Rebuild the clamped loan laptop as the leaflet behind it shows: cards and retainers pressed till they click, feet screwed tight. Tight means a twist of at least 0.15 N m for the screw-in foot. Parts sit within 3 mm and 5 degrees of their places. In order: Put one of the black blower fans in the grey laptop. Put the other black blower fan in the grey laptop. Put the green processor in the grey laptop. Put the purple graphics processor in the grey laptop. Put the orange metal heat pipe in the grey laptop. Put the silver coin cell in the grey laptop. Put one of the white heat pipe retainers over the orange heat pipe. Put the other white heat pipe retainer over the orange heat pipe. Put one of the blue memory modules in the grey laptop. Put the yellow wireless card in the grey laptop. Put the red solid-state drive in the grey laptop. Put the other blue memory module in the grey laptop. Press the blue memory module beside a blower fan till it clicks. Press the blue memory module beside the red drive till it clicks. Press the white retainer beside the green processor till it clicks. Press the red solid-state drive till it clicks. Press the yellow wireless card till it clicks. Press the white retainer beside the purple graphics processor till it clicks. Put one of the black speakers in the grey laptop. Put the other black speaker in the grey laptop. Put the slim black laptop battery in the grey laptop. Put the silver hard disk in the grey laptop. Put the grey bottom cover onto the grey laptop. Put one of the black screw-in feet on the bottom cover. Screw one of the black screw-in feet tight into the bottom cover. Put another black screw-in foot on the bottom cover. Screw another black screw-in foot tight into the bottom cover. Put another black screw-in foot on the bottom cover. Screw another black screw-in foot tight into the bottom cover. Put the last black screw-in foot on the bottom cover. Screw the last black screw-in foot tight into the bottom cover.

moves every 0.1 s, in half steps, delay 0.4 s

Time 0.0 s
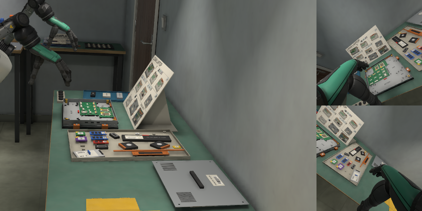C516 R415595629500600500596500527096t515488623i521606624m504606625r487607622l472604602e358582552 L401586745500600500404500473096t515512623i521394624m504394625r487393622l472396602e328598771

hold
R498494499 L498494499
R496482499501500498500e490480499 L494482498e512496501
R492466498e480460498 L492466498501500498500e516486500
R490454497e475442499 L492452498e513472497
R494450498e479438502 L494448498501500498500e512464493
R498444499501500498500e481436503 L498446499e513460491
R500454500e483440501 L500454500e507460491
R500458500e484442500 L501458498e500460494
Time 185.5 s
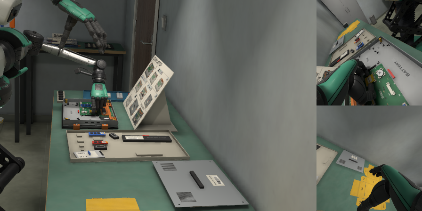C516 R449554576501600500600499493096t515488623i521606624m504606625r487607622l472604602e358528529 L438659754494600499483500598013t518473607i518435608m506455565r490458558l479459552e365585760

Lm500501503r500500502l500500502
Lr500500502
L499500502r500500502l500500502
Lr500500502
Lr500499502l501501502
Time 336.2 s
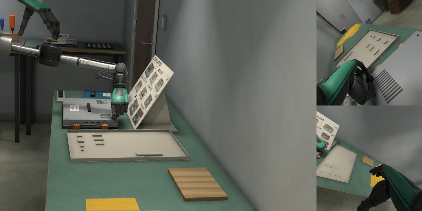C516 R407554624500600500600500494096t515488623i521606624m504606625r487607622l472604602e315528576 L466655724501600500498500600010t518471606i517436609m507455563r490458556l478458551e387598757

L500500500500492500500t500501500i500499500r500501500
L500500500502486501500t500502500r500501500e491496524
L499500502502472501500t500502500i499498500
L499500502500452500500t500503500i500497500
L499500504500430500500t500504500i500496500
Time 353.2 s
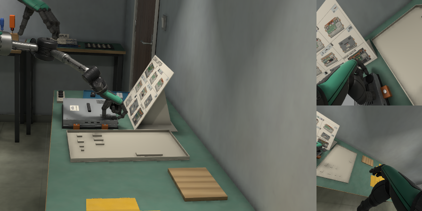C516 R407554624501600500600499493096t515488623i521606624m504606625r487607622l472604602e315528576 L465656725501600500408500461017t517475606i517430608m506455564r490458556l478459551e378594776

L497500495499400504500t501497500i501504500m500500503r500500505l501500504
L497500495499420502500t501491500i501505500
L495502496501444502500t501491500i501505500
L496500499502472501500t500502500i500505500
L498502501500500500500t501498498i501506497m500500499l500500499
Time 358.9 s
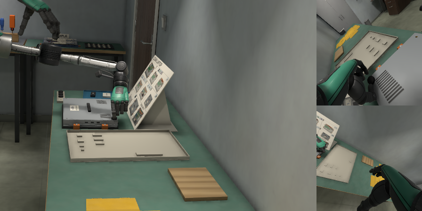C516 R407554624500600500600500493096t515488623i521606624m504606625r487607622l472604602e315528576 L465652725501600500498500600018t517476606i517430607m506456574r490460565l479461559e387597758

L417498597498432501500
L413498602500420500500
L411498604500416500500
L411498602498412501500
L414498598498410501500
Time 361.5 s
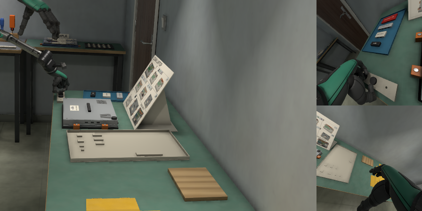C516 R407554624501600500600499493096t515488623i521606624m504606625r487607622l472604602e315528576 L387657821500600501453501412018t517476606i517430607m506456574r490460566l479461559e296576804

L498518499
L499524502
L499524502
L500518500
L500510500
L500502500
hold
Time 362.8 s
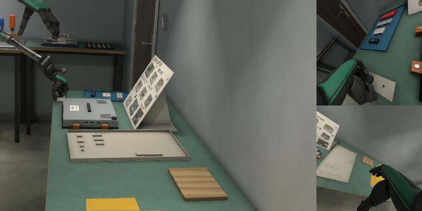C516 R407554624501600500600499493096t515488623i521606624m504606625r487607622l472604602e315528576 L387663821500600501453501412018t517476606i517430607m506456574r490460566l479461559e299576804

Lt499502500i500501500
Lt500498498i501503498m500500499r500499498l500500499
Lt500493497i501506496m500500497r500500497l501500497
Lt500492497i501507496r500500497
Lt501491497i502509496m500500497r500500497l501499497
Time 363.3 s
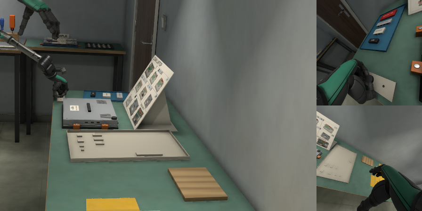C516 R407554624501600500600499493096t515488623i521606624m504606625r487607622l472604602e315528576 L387663821500600501453501412011t518472607i518436608m506456574r490460566l479461559e299576804

Li502509497m500500497r500500497l501500497
Lm500500497r500500497l500500498
Li501510496m500500497r500500497l500500498
L500498500
L500494500m500500497r500499497l500499498
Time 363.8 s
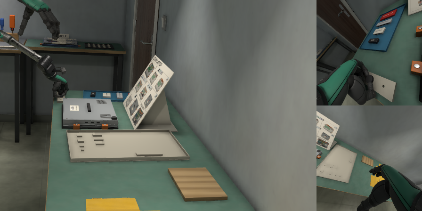C516 R407554624501600500600499493096t515488623i521606624m504606625r487607622l472604602e315528576 L387663821500600501453501412010t517471606i518436607m507456570r490460562l479461556e299576804

L500486500
L500476500m500500497
L499468498m500499498r500499499l500499499
L499458496
L503450490e479500494
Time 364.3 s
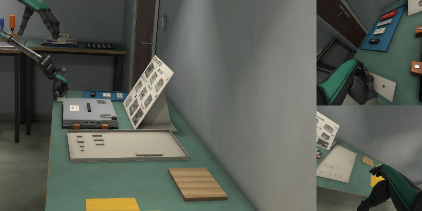C516 R407554624501600500600499493096t515488623i521606624m504606625r487607622l472604602e315528576 L387662821500600501453501412010t518471606i518436608m507456566r490459558l479460553e298576804

L510444465r499499499l500499499
L518446435
L526466401
L534488381
L536500371
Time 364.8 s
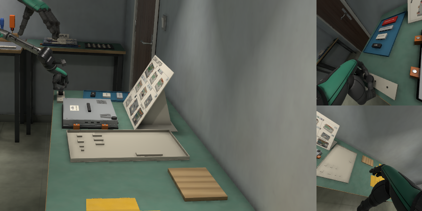C516 R407554624501600500600500493096t515488623i521606624m504606625r487607622l472604602e315528576 L387652819500600501453501412010t518471606i518436608m507455563r490458557l478459551e295575803

L535502369
L535500369
L534500370
L534500370
L535500369498502499500
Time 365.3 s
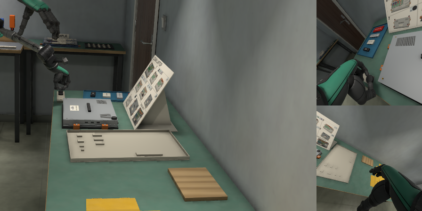C516 R407554624501600500600499493096t515488623i521606624m504606625r487607622l472604602e315528576 L395646790500600501453501412010t518471606i518436608m507455563r490458556l478458551e306578806

L537500369e640534452
L537500369e639528435
L534498370499502502500e630526420
L531500374e617516410
L530502388e595498413
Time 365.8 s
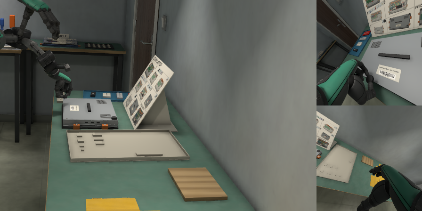C516 R407554624501600500600499493096t515488623i521606624m504606625r487607622l472604602e315528576 L404646755501600501452501412010t518471606i518436608m507455563r490458556l478458551e340588804

L525504405e574486421
L517510432e550484441
L510514457e530484461
L505512481e514486479
L502510494e507488491
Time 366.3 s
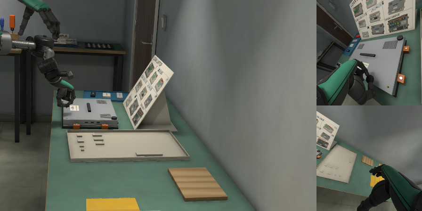C516 R407554624501600500600499493096t515488623i521606624m504606625r487607622l472604602e315528576 L413646723500600501452501412010t518471606i518436608m507455563r490458556l478458551e372593783

hold
hold
hold
hold
hold
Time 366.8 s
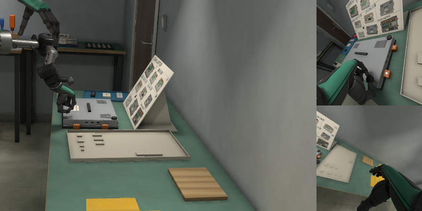C516 R407554624500600500600500493096t515488623i521606624m504606625r487607622l472604602e315528576 L415649715500600501452501412010t518471606i518436608m507455563r490458556l478458551e380589773

L500506500
L500514500e501496496
L499520502e503490497
L499520502e503490497
L499518502
L500512500501500498500
L498510501
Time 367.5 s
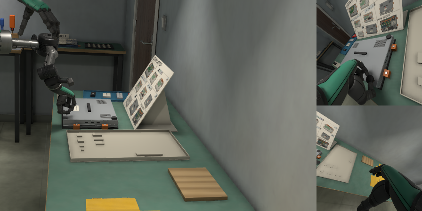C516 R407554624501600500600499493096t515488623i521606624m504606625r487607622l472604602e315528576 L415651715500600500452500413010t518471606i518436608m507455563r490458556l478458551e381588773

L500506500
hold
hold
hold
L499502502500522500500t500491496i502511494m500500499r500499500
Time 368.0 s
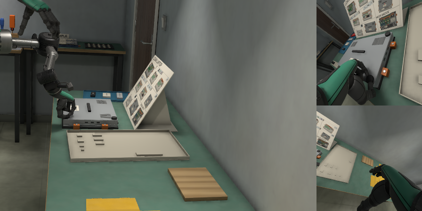C516 R407554624501600500600499493096t515488623i521606624m504606625r487607622l472604602e315528576 L415655715501600500451501413010t518471606i518436608m507455563r490458556l478458551e381588772

L501502502500548500500
L503502503499578502500e463480550
L503502503499600502500
L504502501500610500500e428482579
L504502501501612498500
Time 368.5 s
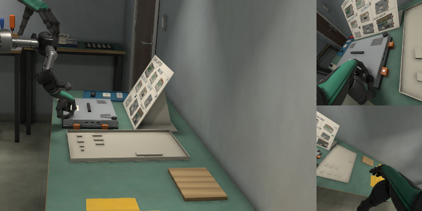C516 R407554624501600500600500494096t515488623i521606624m504606625r487607622l472604602e315528576 L415655715501600500442501418010t518471606i518436608m507455563r490457556l478458551e380588773

L504502501500612500500e417490566
L502502499500610500500
L501502498498598499500
L501502498498586499500e470486517
L501502498498580499500
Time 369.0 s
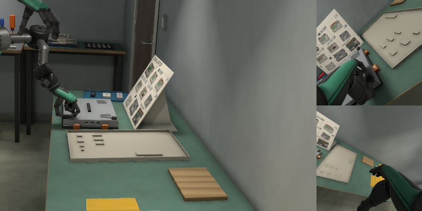C516 R406554624501600500600499494096t515488623i521606624m504606625r487607622l472604602e315528576 L416655716500600501400500496010t518471606i518436608m507455562r490457556l478458551e365583791

L501502498498576499500
L501502498498572499500
L501502498501570498500e523494486
L501502498501574498500
L501502498500578500500
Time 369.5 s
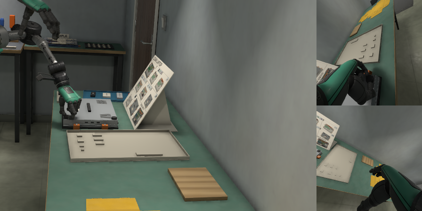C516 R407554624500600500600500493096t515488623i521606624m504606625r487607622l472604602e315528576 L416655715500600501430499572010t517471606i518436608m507455562r490457556l478458551e354580798

L499502498499586502500e546512469
L499502496499598502500
L497502495498608499500e568512442
L497502497498612499500
L495502496500612500500e567506425
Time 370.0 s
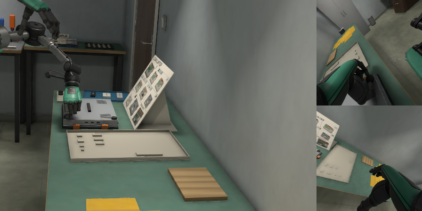C516 R406554624501600500600499493096t515488623i521606624m504606625r487607622l472604602e315528576 L416655715501600501484499599010t518471606i518436608m507455562r490457556l478458551e360580795

L494502498502612501500
L494502498502612501500e553500422
L494502500502610501500
L494502500502610501500e535492433
L496502501502612501500
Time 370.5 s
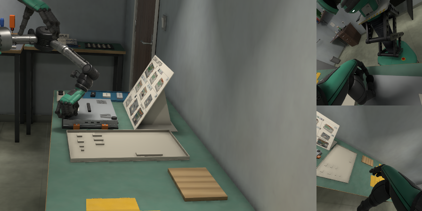C516 R407554624501600500600499493096t515488623i521606624m504606625r487607622l472604602e315528576 L416655714501600499579499562010t518471606i518436608m507455562r490457556l478458551e376583780

L495502503502604501500e519488455
L495502503502582501500
L498502501502556501500
L498502501502528501500
hold
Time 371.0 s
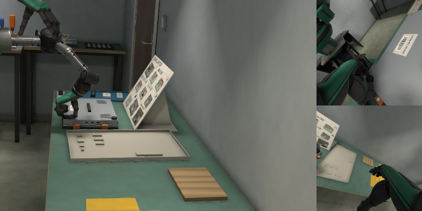C516 R407554624500600500600500493096t515488623i521606624m504606625r487607622l472604602e315528576 L415655714500600499594499466010t518471606i518436607m507455562r490457556l478458551e386582762

hold
L499498502502498499500t500494498i501507497
L499498502502496499500t500499500i500501500
L499498502500494500500t500501500i500499500
L500498500500488500500t500502500i500498500
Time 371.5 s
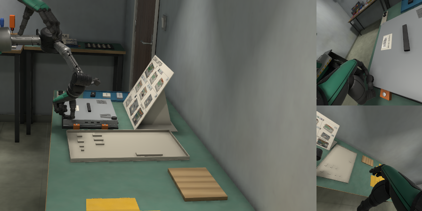C516 R407554624501600500600499493096t515488623i521606624m504606625r487607622l472604602e315528576 L415655714500600500577500437010t518471606i518436607m507455562r490457556l478458551e388580758

L500498500500468500500t500503500i500498500e498500506
L502498501500446500500t500503500i500497500
L504498501500418500500
L502500501500396500500m500501503r500501502l500501502e481512545
L502500501500384500500m500501506r500503504l500501503
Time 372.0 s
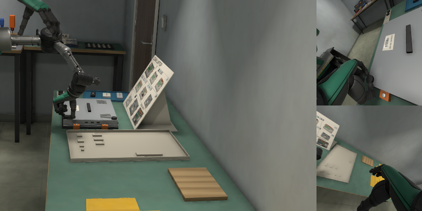C516 R407554624501600500600499493096t515488623i521606624m504606625r487607622l472604602e315528576 L415655714500600500582500443013t518472607i518435608m507455562r490457556l478458551e388580758

L504500501500380500500r500502506l501502506e462502570
L503500503498380499500m500500506r500501504l501501503
L501498502499382498500t499500500m500500506
L501498502500382500500r500500502l500500502e429494584
L501498502498382499500m500500503
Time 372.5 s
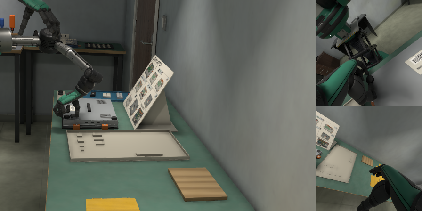C516 R407554624501600500600499494096t515488623i521606624m504606625r487607622l472604602e315528576 L415655714500600501597500526016t518475607i518432608m507456567r490459559l478459553e384583767

L499500502499386498500r500500502e425486566
L499500504499392498500r500500502l500500502
L499498502499406498500r500500502
L498496499498420499500r500500502
L496498499500428500500l501501501
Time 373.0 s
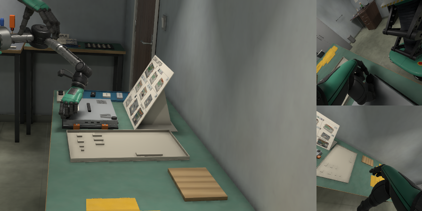C516 R407554624500600500600500494096t515488623i521606624m504606625r487607622l472604602e315528576 L416655715500600501522499598016t517475607i518432608m507456574r490460563l478460557e368582788

L498500499500430500500e478508512
L498498499500430500500
L499498502500430500500
L499500502501428498500
L500500500501416498500
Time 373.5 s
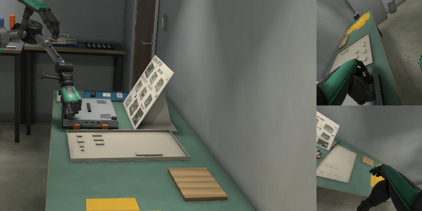C516 R407554624501600500600500494096t515488623i521606624m504606625r487607622l472604602e315528576 L416655715500600501446499584016t517475607i518432608m507456574r490460566l478461559e355579797

L500500500501404498500e550502470
L500498500500394500500
L498498499500386500500
L498500499502380501500e592508418
L498500499504380501500t501499500i500501500
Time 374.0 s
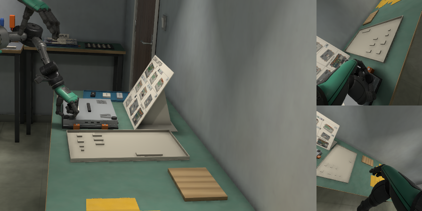C516 R407554624501600500600499493096t515488623i521606624m504606625r487607622l472604602e315527576 L415655715500600500404500528016t517475607i518432608m507456574r490460566l479461560e355582797

L497500497504396501500t501495500i500505500
L497500497502420501500e542518441
L496500499502450501500t500496500i500505500
L498500499501482502500t499501499i500501499
L498500501501512502500t500498498i501505498m500500499r500500499l500500499
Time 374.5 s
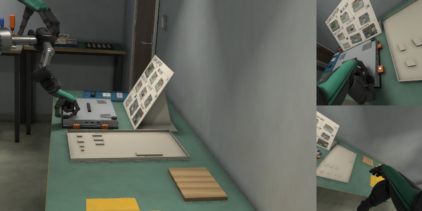C516 R407554624501600500600499493096t515488623i521606624m504606625r487607622l472604602e315528576 L415655715501600499427501431015t517475607i518433608m507456574r490460566l479461560e376584780

L499500502500534500500t501493497i502509496m500500497r500500497l500500497
L500500500500562500500t501490496i502511495l501500497
L502500501500590500500i502510495m500500497r500500497e453478564
L502500501500606500500m500500497r500500497l501499497
L502500501500610500500t501489496i502511495m500500497e421484580
